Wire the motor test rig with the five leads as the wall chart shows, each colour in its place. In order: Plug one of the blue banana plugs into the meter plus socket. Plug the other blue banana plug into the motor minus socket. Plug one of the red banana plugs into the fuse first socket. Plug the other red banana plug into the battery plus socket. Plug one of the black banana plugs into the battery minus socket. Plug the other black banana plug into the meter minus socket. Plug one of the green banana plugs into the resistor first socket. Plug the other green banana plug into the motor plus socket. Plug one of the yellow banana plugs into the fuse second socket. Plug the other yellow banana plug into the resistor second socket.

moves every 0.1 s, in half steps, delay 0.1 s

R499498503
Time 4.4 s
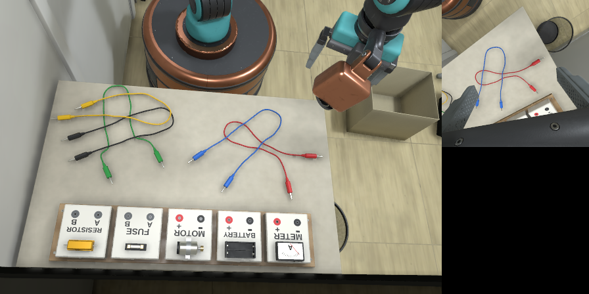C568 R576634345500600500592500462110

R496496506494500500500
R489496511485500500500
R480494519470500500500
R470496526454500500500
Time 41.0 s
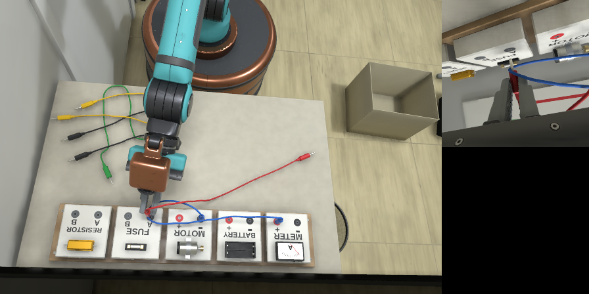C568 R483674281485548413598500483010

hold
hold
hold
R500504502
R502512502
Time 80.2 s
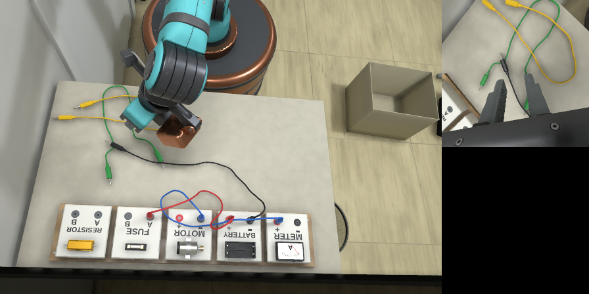C568 R473668330460591511550512586026

R497516495525486505500
hold
hold
hold
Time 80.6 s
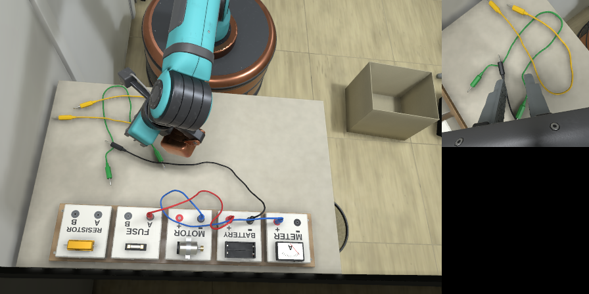C568 R473670329456588520542500591026

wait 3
R497498503
hold
hold
R499498503
hold
hold
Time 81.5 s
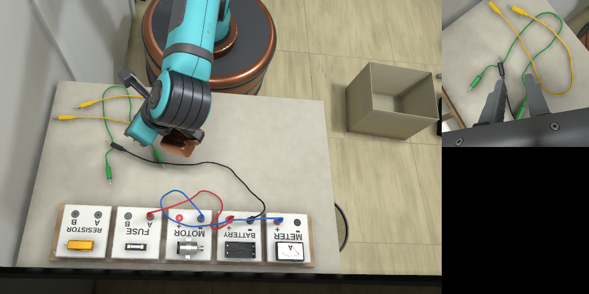C568 R473671329456587520542500591026

R489516496
R479536488
R468560479
R462572475500498500500
R460578479
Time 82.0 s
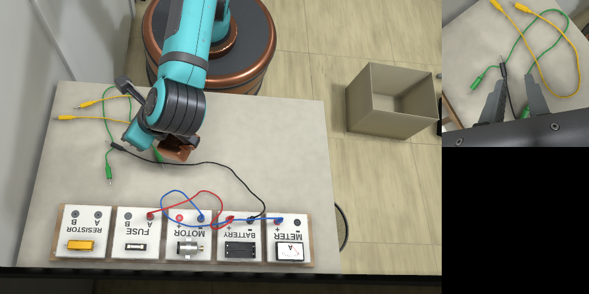C568 R470676327456587521542500591026

R458580484
R463570495
R470554502
R481536506
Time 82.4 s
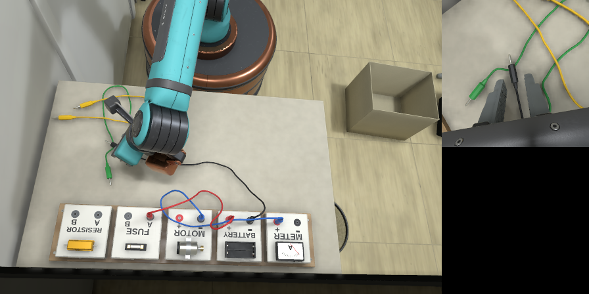C568 R463689324456587520541500591026

R487524506
R492514506
R495506504
hold
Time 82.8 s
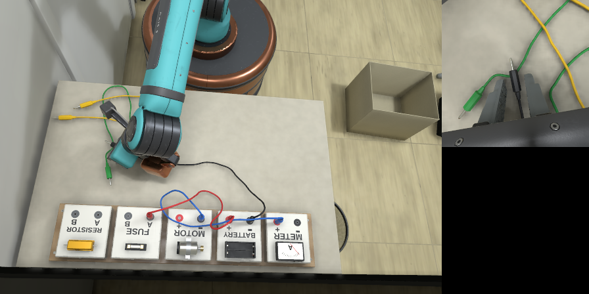C568 R461694325456587520541500591026

hold
R498498501500500500474
hold
hold
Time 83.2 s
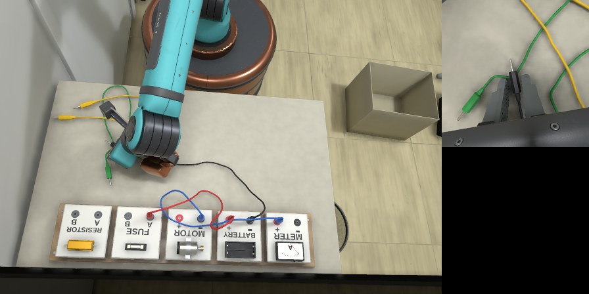C568 R460695325456587520541500591011

hold
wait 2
R501478508496500500500
R507456515492498501500
R521422523487496501500
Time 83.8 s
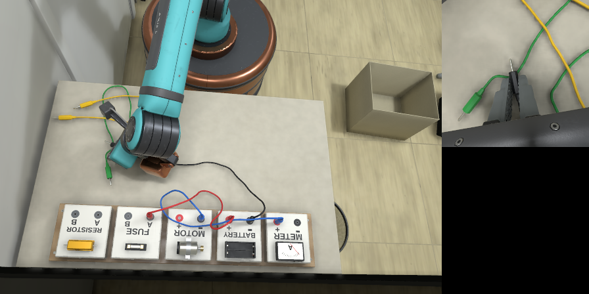C568 R460694325456587520541500591010

R542400530484494503500
R569384533482490504500
R597380534479486502500
R623388529474482500500
